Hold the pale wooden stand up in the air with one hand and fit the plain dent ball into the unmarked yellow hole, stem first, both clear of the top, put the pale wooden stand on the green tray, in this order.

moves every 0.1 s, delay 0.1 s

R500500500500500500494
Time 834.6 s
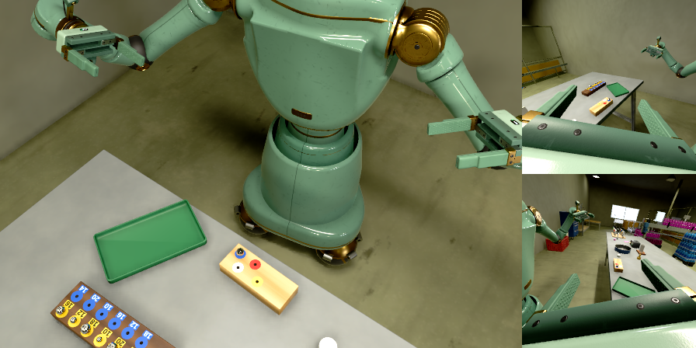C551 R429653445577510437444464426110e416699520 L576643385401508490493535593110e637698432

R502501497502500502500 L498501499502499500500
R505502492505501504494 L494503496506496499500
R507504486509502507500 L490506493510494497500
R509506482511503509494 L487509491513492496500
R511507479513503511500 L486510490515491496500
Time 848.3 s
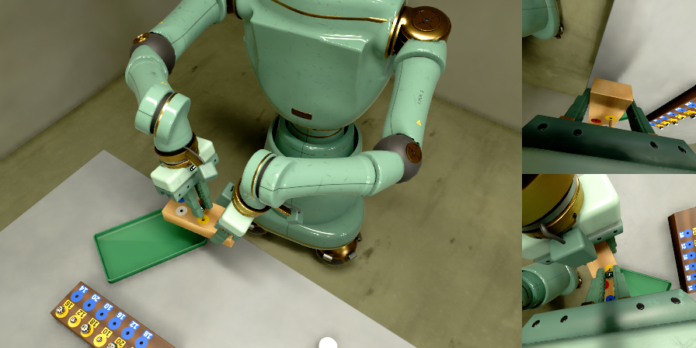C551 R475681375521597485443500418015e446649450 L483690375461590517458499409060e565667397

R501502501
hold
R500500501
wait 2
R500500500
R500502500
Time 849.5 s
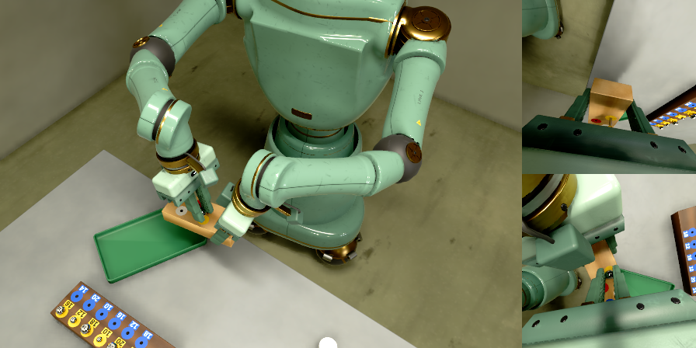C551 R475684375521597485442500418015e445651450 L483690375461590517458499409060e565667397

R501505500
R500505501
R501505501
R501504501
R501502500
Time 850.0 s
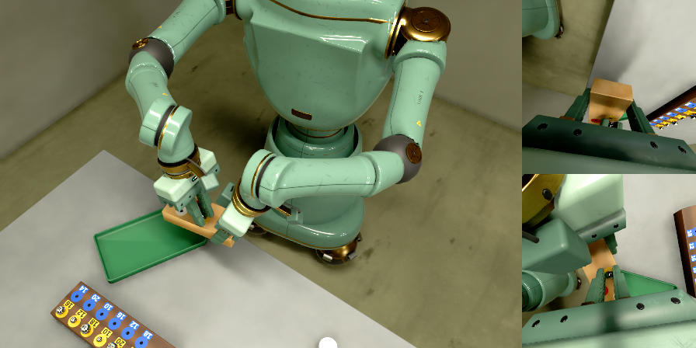C551 R475687375521597485442500418015e444653450 L483690375461590517458499409060e565667397

hold
hold
R500500501
R500501501500500500519
hold
hold
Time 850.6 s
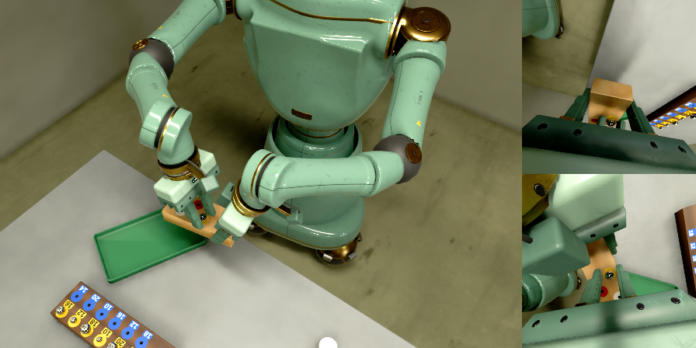C551 R475688375521597485442500418034e445653450 L483690375461590517458499409060e565667397

hold
R501498501
R500488502
R496477503
R483474509
R469479515 L499498501
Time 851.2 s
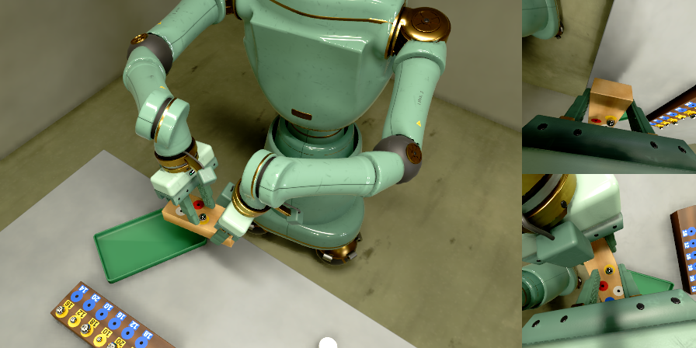C551 R472681377521597485442500418034e442648452 L483690375461590517458499409060e565667397

R459487520 L495499502500497500500
R455494522 L492499503500494500500
R454497523 L488498505500490501500e496499501
R454498523 L483498507500487501500e494499503
R454498523e475502523 L480498508500484501500e490500504
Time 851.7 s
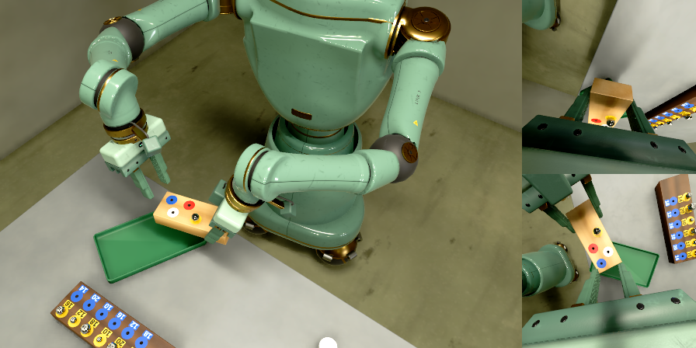C551 R448677388521597485442499418034e425647464 L477690377459590512471499404060e562667398

R453498523e478501523 L478499508500483501500e488500503
R454498522e480498523 L478499508500483501500e487497503
R455497522e482496522 L478498508500482501500e487494504
R456497522e485496521 L478498509500482501500e485493505
R459497520 L478499509500482501500e484494506
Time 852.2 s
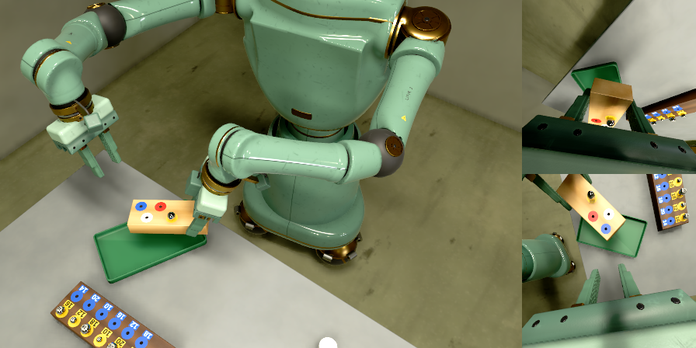C551 R423676400521597485443500418034e414646476 L465690381457590497505499400060e555665401

R467498516 L479501508500482501500
R476498512500500500500 L480504508500482501500
R488498507 L482509507500483500500
L484514506500484500500
L489520505500488501500
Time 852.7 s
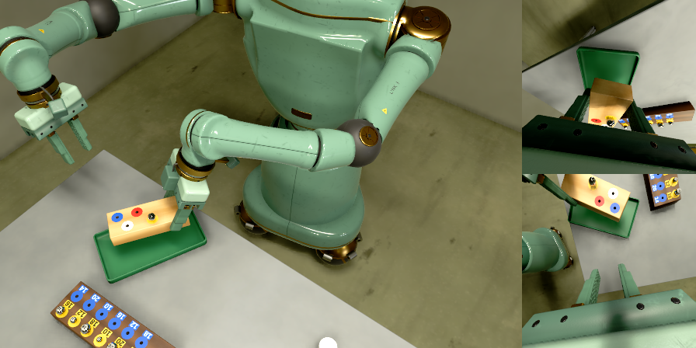C551 R412676405521597485443500418034e412645481 L454694385460590484537500407060e545665406

L493524504500493501500
L497522502
L500516502
L501508501
hold
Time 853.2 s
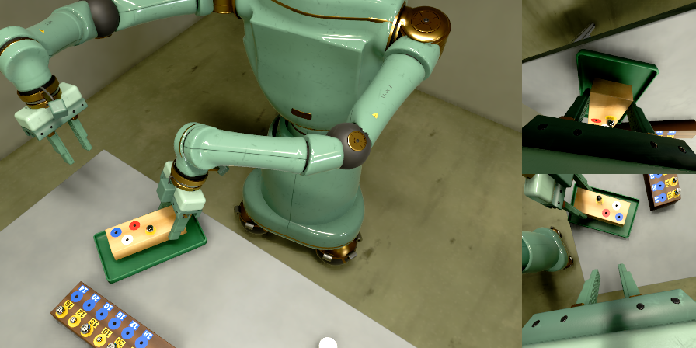C551 R412676405521597485442500418034e412645481 L452705386461590482543500410060e544671409

hold
R500500501
L501498500499499500500
L501500500
L500503501
L500504501
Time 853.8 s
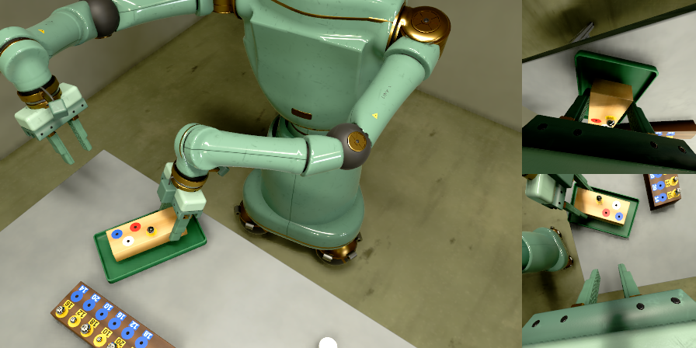C551 R412676405521597485443500418034e412645481 L452705385461590481544500410060e544672409

L500504501
L501503500
L501503500
L501504500
L500504501
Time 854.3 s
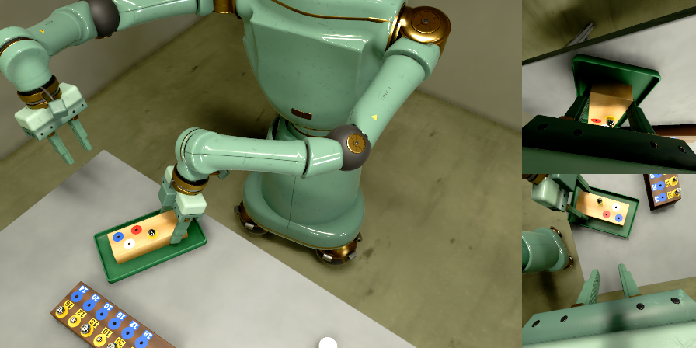C551 R412676405521597485442500418034e412645481 L452708385461590481544500410060e544673409

L501504501
L501499501
hold
hold
hold
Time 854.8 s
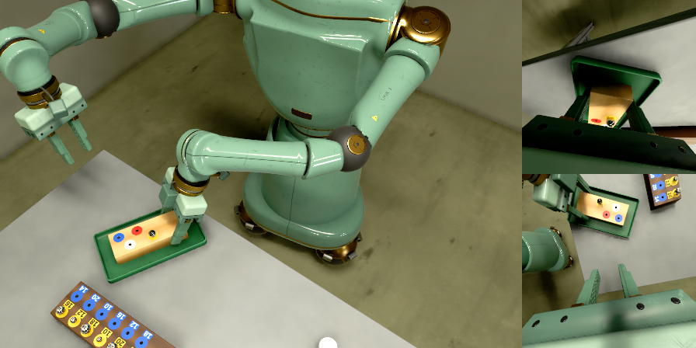C551 R412676405521597485442500418034e412645481 L452708385461590481544500410060e544674409

hold
hold
L500499501500500500513
hold
hold
hold
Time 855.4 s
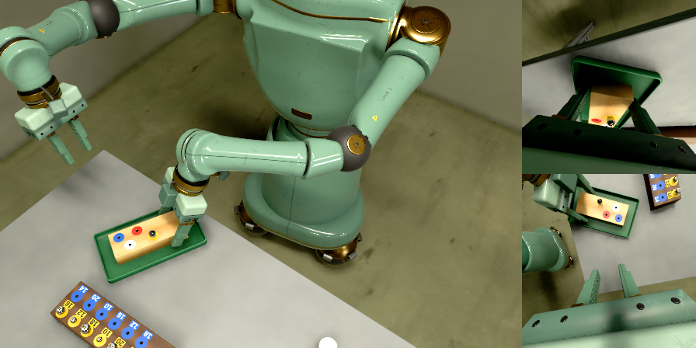C551 R412676405521597485442500418034e412645481 L452708386461590481544500410073e544674409

L500495500
L500482500
L503469503
L510460508
L516457514
L523461520e515487487
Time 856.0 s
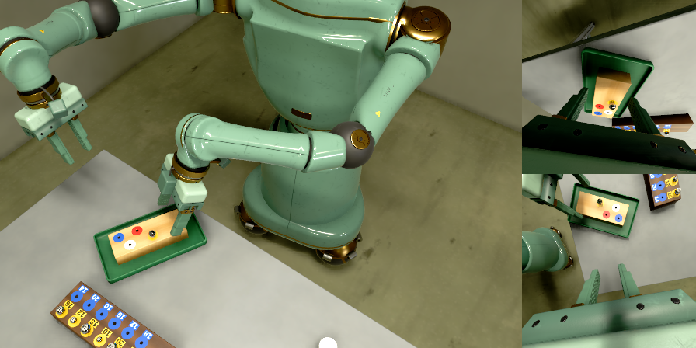C551 R412676405521597485443500418034e412645481 L456692389461590480544500410073e547666405

L524468523e515494490
L520475519e510496493
L514483513e506497496
L507493506
L503498502
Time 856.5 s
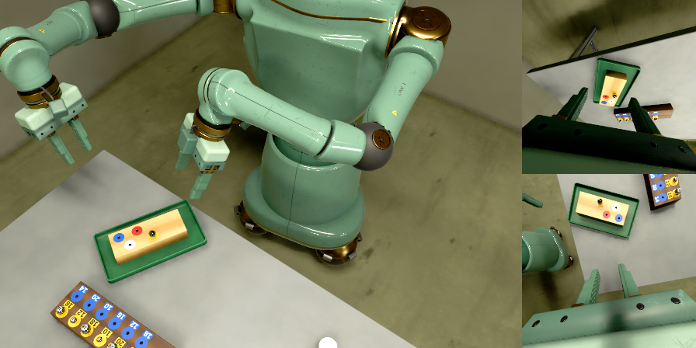C551 R412676405521597485443500418034e412645481 L465681397460590480544500410073e552664402

hold
hold
hold
hold
hold
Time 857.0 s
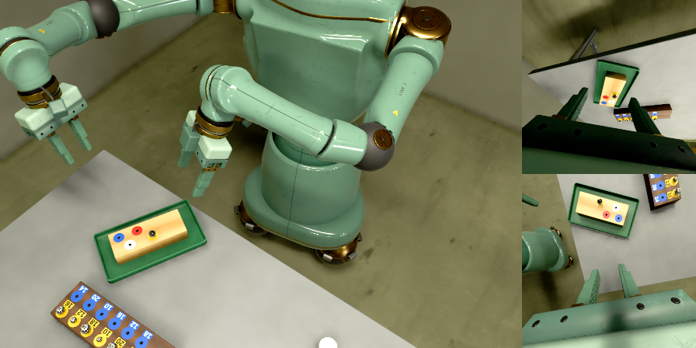C551 R412676405521597485443500418034e412645481 L465681397461590481544500410073e552664402

hold
hold
hold
hold
hold
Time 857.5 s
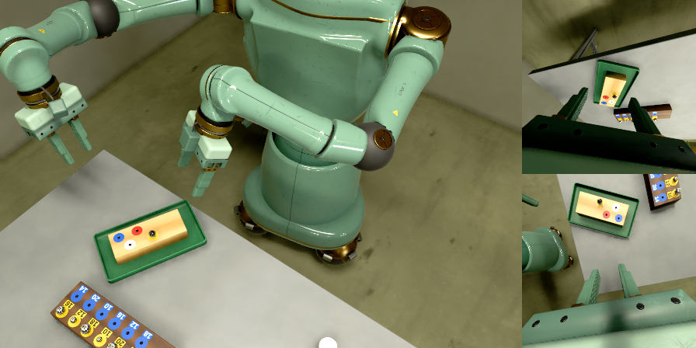C551 R412676405521597485443500418034e412645481 L465681397461590481544500410073e552664402

done
